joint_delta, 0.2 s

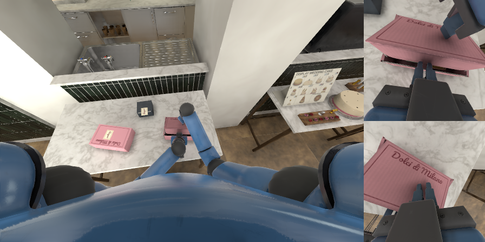R joints -27 12 100 -7 -98 -14, 513 -26 140, 27 0 -96, 61 -77 17, 11. L joints -45 -12 111 -28 -70 47, 422 16 100, 64 -1 -77, -1 -100 0, 12. Torso joints 757. Base. Head 0 60. Camera 96 0 866, 50 0 -87, 0 -100 0

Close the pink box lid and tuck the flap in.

R496489495501513505501 L478475523490491521500 B500500500 E499500
